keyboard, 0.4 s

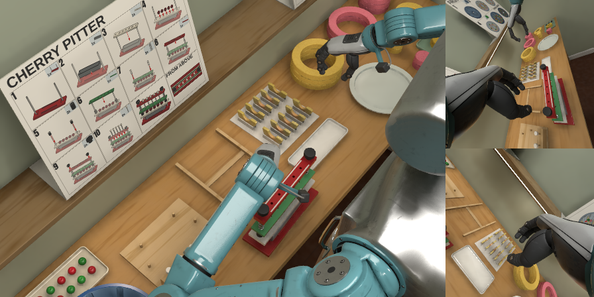R 278 1075 996, -6 100 3, -89 -7 45, 40, tips 15 20 125, 24 75 125, 7 74 125. L 95 1062 673, 1 100 7, -13 7 -99, 38, tips 15 -21 124, 24 -74 125, 6 -73 125. Base. Camera 1383, 0 82 58, 100 0 0

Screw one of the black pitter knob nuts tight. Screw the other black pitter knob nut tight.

R> a23 f34 s61 k1 q9 l2 x2 L> a1 f25 w1 k1 q12
